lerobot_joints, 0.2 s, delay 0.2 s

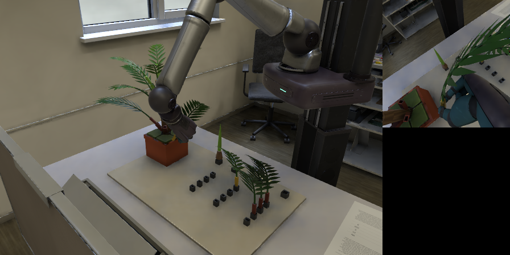R joints -4 63 13 85 -35 71 -105, 478 -22 196, 16 -74 -65, -86 23 -46, 1, tips 16 35 124, 16 57 125, 7 45 63, -10 42 56, -22 42 51. Torso joints 825. Base. Camera 666 879 673, -22 -86 -45, -97 25 -1
{"j1.pos": -3.9, "j2.pos": 62.6, "j3.pos": 13.5, "j4.pos": 84.8, "j5.pos": -34.8, "j6.pos": 70.6, "j7.pos": -105.1, "grip.pos": 1, "thumb_x.pos": 15.5, "thumb_y.pos": 35.2, "thumb_z.pos": 123.6, "index_x.pos": 15.9, "index_y.pos": 57.2, "index_z.pos": 125.4, "middle_x.pos": 6.9, "middle_y.pos": 44.7, "middle_z.pos": 63.0, "ring_x.pos": -10.4, "ring_y.pos": 42.0, "ring_z.pos": 56.3, "little_x.pos": -22.0, "little_y.pos": 42.2, "little_z.pos": 50.9, "t1.pos": 824.7, "forward.pos": 0.0, "left.pos": 0.0, "turn_left.pos": 0.0}

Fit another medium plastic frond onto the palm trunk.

{"j1.pos": -7.7, "j2.pos": 52.5, "j3.pos": 8.3, "j4.pos": 99.1, "j5.pos": -53.2, "j6.pos": 77.2, "j7.pos": -121.3, "grip.pos": 1, "thumb_x.pos": 16.2, "thumb_y.pos": 46.1, "thumb_z.pos": 120.9, "index_x.pos": 17.8, "index_y.pos": 45.7, "index_z.pos": 121.5, "middle_x.pos": 6.9, "middle_y.pos": 44.8, "middle_z.pos": 63.0, "ring_x.pos": -10.6, "ring_y.pos": 42.2, "ring_z.pos": 56.2, "little_x.pos": -21.6, "little_y.pos": 42.2, "little_z.pos": 50.7, "t1.pos": 824.7, "forward.pos": -0.1, "left.pos": 0.1, "turn_left.pos": 0.0}
